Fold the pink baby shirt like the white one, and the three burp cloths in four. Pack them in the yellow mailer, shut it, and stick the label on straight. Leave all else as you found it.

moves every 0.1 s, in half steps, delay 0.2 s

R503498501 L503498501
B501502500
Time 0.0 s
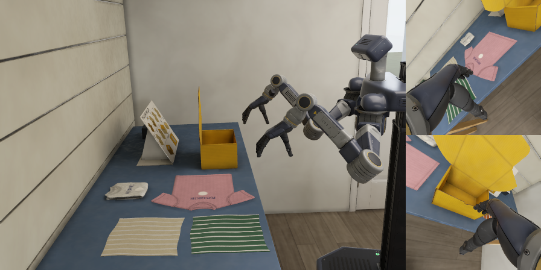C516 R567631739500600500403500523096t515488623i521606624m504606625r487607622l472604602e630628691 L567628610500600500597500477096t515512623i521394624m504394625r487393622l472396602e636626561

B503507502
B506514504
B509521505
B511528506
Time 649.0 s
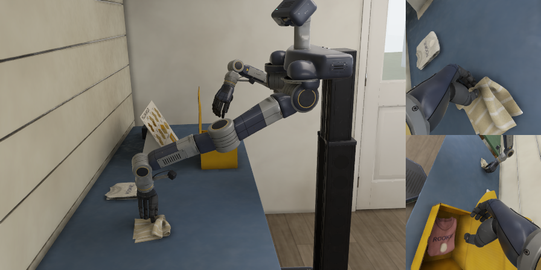C516 R525613723483595526460518410045t515517624i521576626m504577625r487577621l473579609e607591757 L449676576500595469500469405001t516458621i521442624m504442624r487443622l472441609e517594563

Lt501492497r500501500
Ll500501500
Lm500502499
L504494499
L504490499
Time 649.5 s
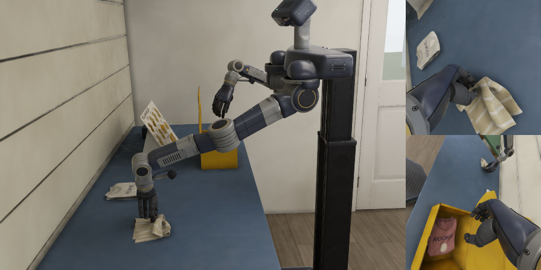C516 R525613723483595526460518410045t515517624i521576626m504577625r487577621l473579609e607591757 L449676575500595469500469405000t515458621i521442624m504442624r487445622l472443609e517594563

L506482498
L507476496
L508472491
L508472491
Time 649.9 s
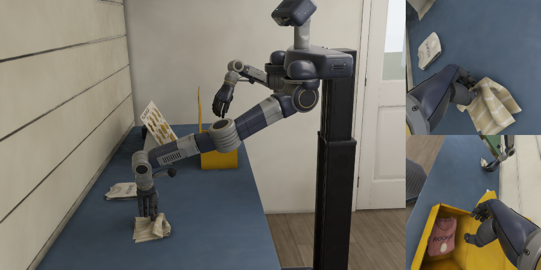C516 R525613723483595526460518410045t515517624i521576626m504577625r487577621l473579609e607591757 L449673575500595469500469405000t515458621i521442624m504442624r487445622l472443609e518593561

L506472492
L506472492
L504478494
hold
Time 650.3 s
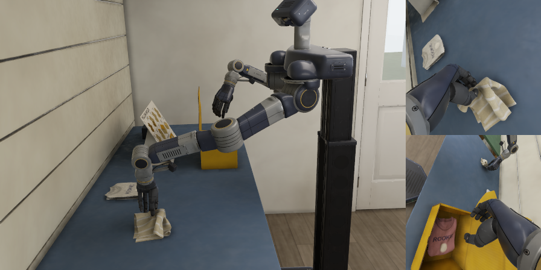C516 R525613723483595526460518410045t515517624i521576626m504577625r487577621l473579609e607591757 L450667573500595469500469405000t515458621i521442624m504442624r487445622l472443609e519591555

L504496499
hold
hold
hold
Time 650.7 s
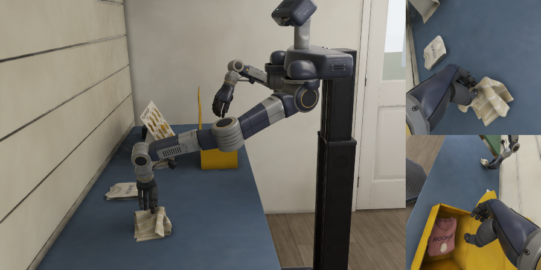C516 R525613723483595526460518410045t515517624i521576626m504577625r487577621l473579609e607591757 L450665573500595469500469405000t515458621i521442624m504442624r487445622l472443609e520590553

L504472492502500499500
L507446485
L509434482503500501500
L514436487504502499500
L515434488
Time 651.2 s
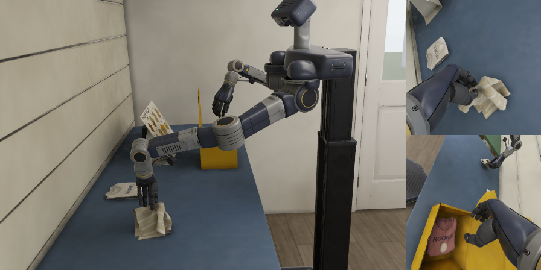C516 R525613723483595526460518410045t515517624i521576626m504577625r487577621l473579609e607591757 L451658571500595470500470405000t515457621i521442624m504442624r487445622l472443609e521586547

L516436492502500499500
L521438495504500501500
L526438495
L529438498502500499500
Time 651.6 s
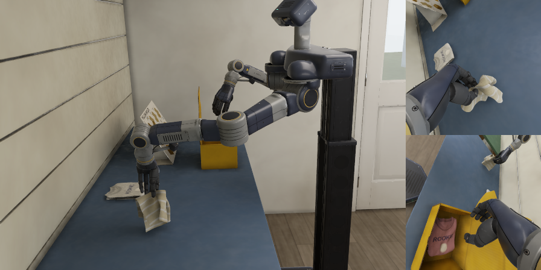C516 R525613723483595526460518410045t515517624i521576626m504577625r487577621l473579609e607591757 L453646569500596471499471404000t515457621i521442624m504442624r487445622l472443609e523582542

L533440503502500499500
L536444507504500499500
L541448507
L544452510502500499500
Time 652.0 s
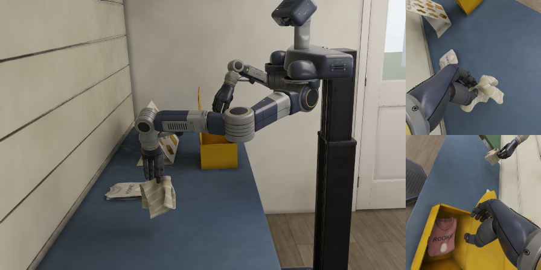C516 R525613723483595526460518410045t515517624i521576626m504577625r487577621l473579609e607591757 L459632569499596473499473404000t515457621i521442624m504442624r487445622l472443609e528577534

L549456513504500499500
L552462516
L555466517502500499500
L557470518504502501500
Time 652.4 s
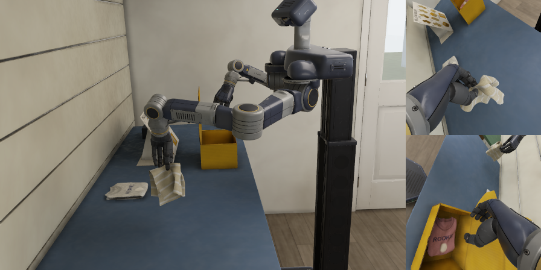C516 R525613723483595526460518410045t515517624i521576626m504577625r487577621l473579609e607591757 L470621572500597476499476403000t515457621i521442624m504442624r487445622l472443609e536573527

L558476520e527508480
L560482522502500499500e526510483
L560486522504500499500e526502483
L562490521e530506481
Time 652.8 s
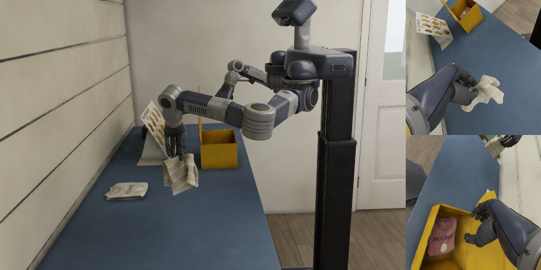C516 R525613723483595526460518410045t515517624i521576626m504577625r487577621l473579609e607591757 L480615576499597477498477403000t515457621i521442624m504442624r487445622l472443609e541573523

L558494520e525504485
L536498513502500499500
L514498504
hold
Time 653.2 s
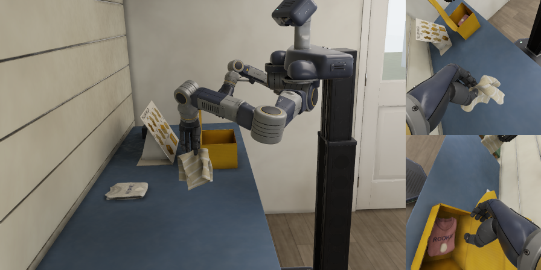C516 R525613723483595526460518410045t515517624i521576626m504577625r487577621l473579609e607591757 L494613581499598479498479402000t515457621i521442624m504442624r487445622l472443609e548574518

hold
L502500499
hold
hold
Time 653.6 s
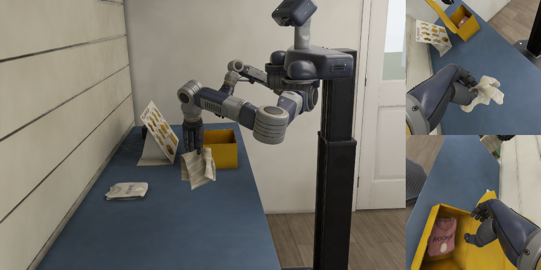C516 R525613723483595526460518410045t515517624i521576626m504577625r487577621l473579609e607591757 L494613581500598479498479402000t515457621i521442624m504442624r487445622l472443609e548574518

L502500499
hold
hold
hold
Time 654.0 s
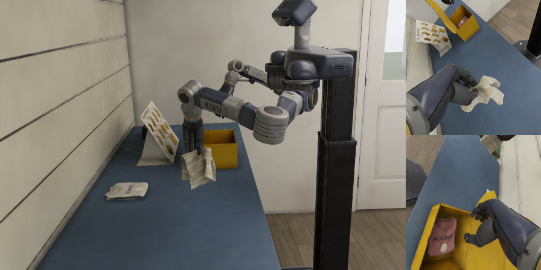C516 R525613723483595526460518410045t515517624i521576626m504577625r487577621l473579609e607591757 L494613581500598479498479402000t515457621i521442624m504442624r487445622l472443609e548574518

hold
hold
hold
hold
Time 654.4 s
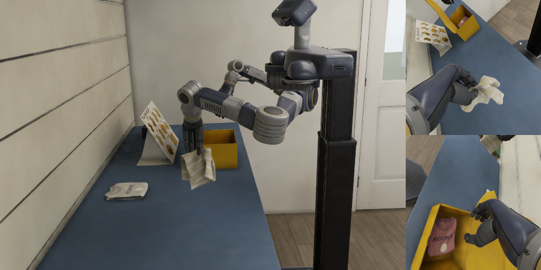C516 R525613723483595526460518410045t515517624i521576626m504577625r487577621l473579609e607591757 L494613581500598479498479402000t515457621i521442624m504442624r487445622l472443609e548574518

hold
B499497500
B498491500
B496482500
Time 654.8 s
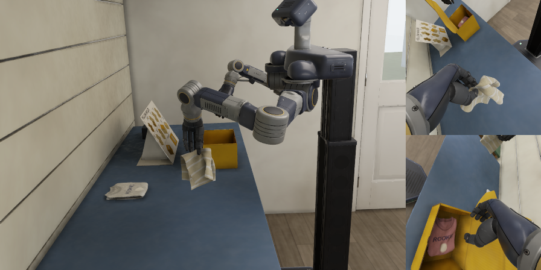C516 R525613723483595526460518410045t515517624i521576626m504577625r487577621l473579609e607591757 L494613581500598479498479402000t515457621i521442624m504442624r487445622l472443609e548574518

L503498508 B493473500
B491464500
L505496509 B489457500
B487450501
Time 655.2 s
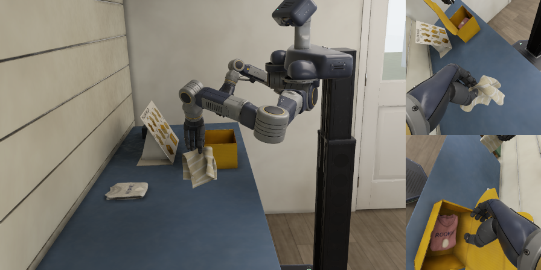C516 R527613731483595527460518410045t515517624i521576626m504577625r487577621l473579609e610591768 L497614590500598480498480402000t515457621i521442624m504442624r487445622l472443609e551574529

B486445501
B485440501
B485437500
B484435500
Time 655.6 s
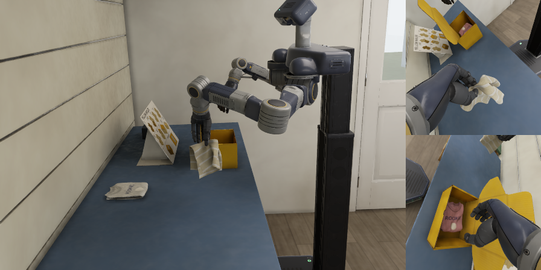C516 R534613754483595526460518410045t515517624i521576626m504577625r487577621l473579609e616591792 L503614612500598480498480402000t515457621i521442624m504442624r487445622l472443609e558574553

B484435500
B484435501
B484437501
B485441501
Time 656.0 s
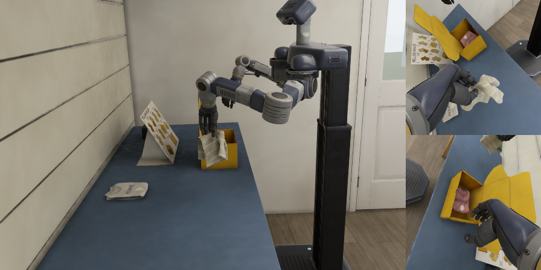C516 R541613783483595526460518410045t515517624i521576626m504577625r487577621l473579609e623591820 L511613641500598479498479402000t515457621i521442624m504442624r487445622l472443609e565574581

B486445500
B487450500
B489457500
B491464501
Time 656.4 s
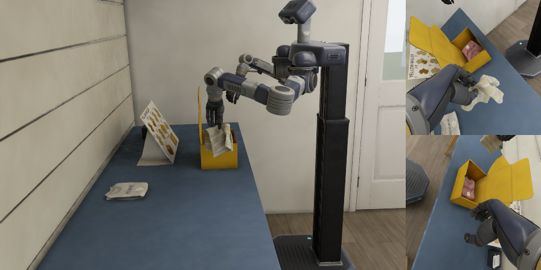C516 R548613808483595526460517410045t515517624i521576626m504577625r487577621l473579609e630591845 L518613667500598479498479402000t515457621i521442624m504442624r487445622l472443609e572574606

B493472501
B495481500
B498490500
hold
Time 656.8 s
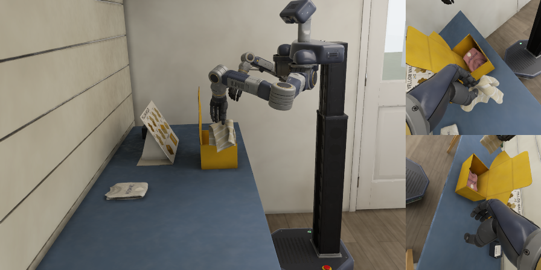C516 R552613822483595526460517410045t515517624i521576626m504577625r487577621l473579609e633591856 L522613680500598479499479402000t515457621i521442624m504442624r487445622l472443609e576574617

hold
hold
hold
hold
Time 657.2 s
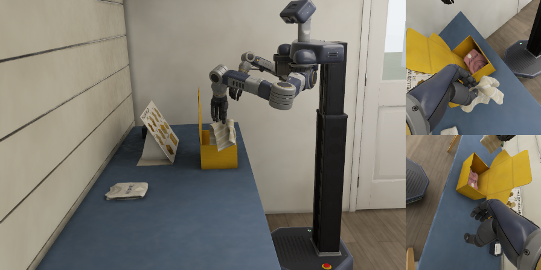C516 R552613824483595526460518410045t515517624i521576626m504577625r487577621l473579609e633591858 L522614682500598479499479402000t515457621i521442624m504442624r487445622l472443609e576574619

hold
hold
hold
hold
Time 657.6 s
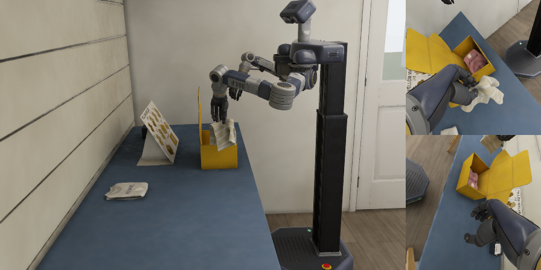C516 R552613824483595526460518410045t515517624i521576626m504577625r487577621l473579609e633591858 L522613682500598479499479402000t515457621i521442624m504442624r487445622l472443609e576574619

hold
hold
hold
hold
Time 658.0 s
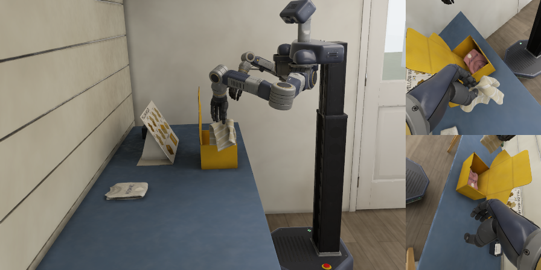C516 R552613824483595526460518410045t515517624i521576626m504577625r487577621l473579609e633591858 L522614682500598479499479402000t515457621i521442624m504442624r487445622l472443609e576574619

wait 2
L499498534
L496498569
L495500584
L494500582
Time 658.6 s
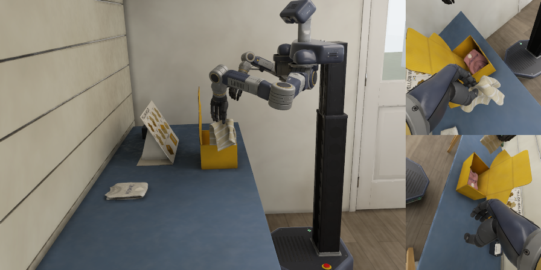C516 R552613823483595526460518410045t515517624i521576626m504577625r487577621l473579609e633591858 L522613687500598479499479402000t515457621i521442624m504442624r487445622l472443609e572573622

L494500580
L493502578
L493506578
L492506581
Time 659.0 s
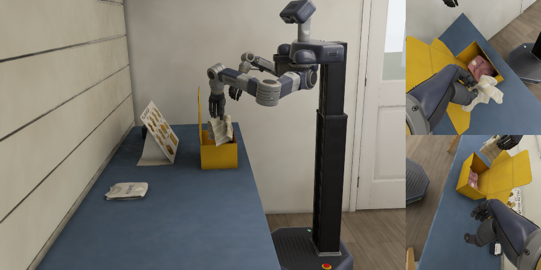C516 R552613824483595526460518410045t515517624i521576626m504577625r487577621l473579609e633591858 L520614705500598479499479402000t515457621i521442624m504442624r487445622l472443609e560571631

L491506579e453504559
L491506573500502500500
L497504546
hold
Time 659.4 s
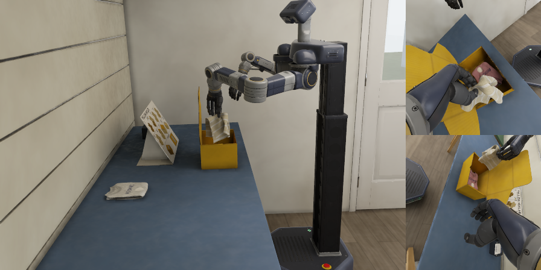C516 R552613824483595526460518410045t515517624i521576626m504577625r487577621l473579609e633591858 L518615721500598479499479402000t515457621i521442624m504442624r487445622l472443609e552571640

hold
L502498495503500501500
hold
L502500499
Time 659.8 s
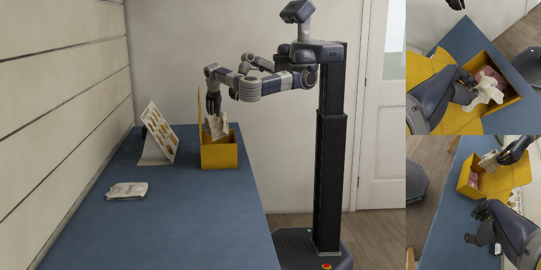C516 R552613824483595526460518410045t515517624i521576626m504577625r487577621l473579609e634591858 L517616727500598479498479402000t515457621i521442624m504442624r487445622l472443609e549571644

hold
hold
hold
hold
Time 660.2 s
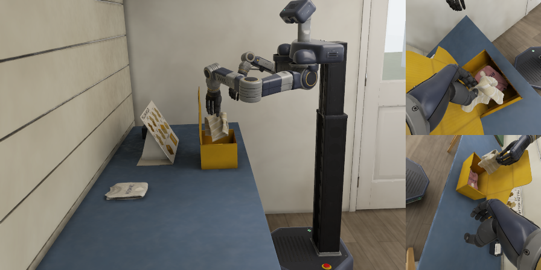C516 R552613824483595526460518410045t515517624i521576626m504577625r487577621l473579609e633591858 L517616727500598480498480402000t515457621i521442624m504442624r487445622l472443609e549571644

hold
hold
hold
hold
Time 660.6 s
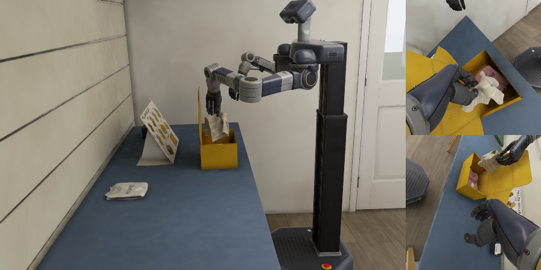C516 R552613824483595526460518410045t515517624i521576626m504577625r487577621l473579609e634591858 L517616727500598480498480402000t515457621i521442624m504442624r487445622l472443609e549571644

hold
hold
hold
hold
